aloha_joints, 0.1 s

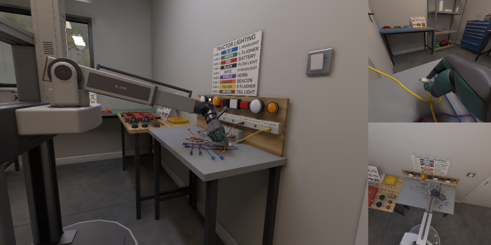R joints -9 76 191 -55 -90 154, 727 -82 839, 44 -44 -78, -60 -79 10, 0, tips 14 39 121, 16 61 122, 6 33 76, -8 28 67, -17 30 58. Torso joints 634. Base. Camera 334 -853 1074, 23 96 -17, 97 -23 2
[-0.152, 1.332, 0.191, -0.954, -1.566, 2.693, 0.00, 0.014, 0.039, 0.121, 0.016, 0.061, 0.122, 0.006, 0.033, 0.076, -0.008, 0.028, 0.067, -0.017, 0.030, 0.058, 0.634, 0.000, 0.000, 0.000]

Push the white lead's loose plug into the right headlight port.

[-0.179, 1.389, 0.159, -0.966, -1.496, 2.582, 0.00, 0.017, 0.055, 0.115, 0.019, 0.044, 0.117, 0.007, 0.032, 0.072, -0.008, 0.029, 0.065, -0.016, 0.030, 0.057, 0.634, 0.000, 0.000, 0.000]
